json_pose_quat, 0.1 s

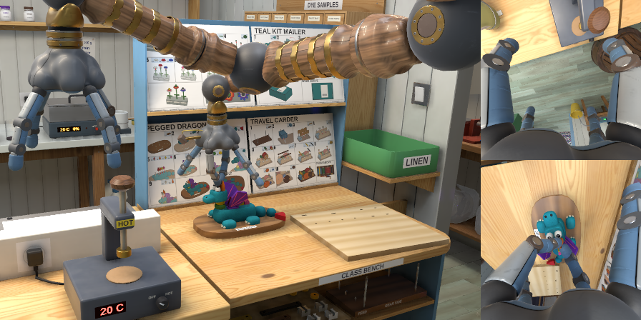R 791 -201 1020, -1 -9 -100, 15 -99 9, 0, tips 0 -10 177, 135 0 167, 0 9 178, -135 0 167. L 675 449 1257, 0 0 -100, 0 -100 0, 195, tips 0 110 179, 110 0 179, 0 -110 179, -110 0 179. Base. Camera -66 1056 1490, 51 -82 -26, -84 -54 4
{"right": {"position": [0.791, -0.201, 1.020], "rotation": [0.043, 0.996, 0.074, -0.010], "gripper": 0.000, "thumb": [0.000, -0.010, 0.177], "index": [0.135, 0.000, 0.167], "middle": [0.000, 0.009, 0.178], "ring": [-0.135, 0.000, 0.167]}, "left": {"position": [0.675, 0.449, 1.257], "rotation": [0.000, -1.000, 0.000, 0.001], "gripper": 0.195, "thumb": [0.000, 0.110, 0.179], "index": [0.110, 0.000, 0.179], "middle": [0.000, -0.110, 0.179], "ring": [-0.110, 0.000, 0.179]}, "base": [0.000, 0.000, 0.000]}

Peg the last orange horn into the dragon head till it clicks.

{"right": {"position": [0.790, -0.203, 1.011], "thumb": [0.000, 0.010, 0.163], "index": [0.128, 0.000, 0.171], "middle": [0.000, -0.023, 0.154], "ring": [-0.130, 0.000, 0.171]}, "left": {"position": [0.675, 0.450, 1.257]}}
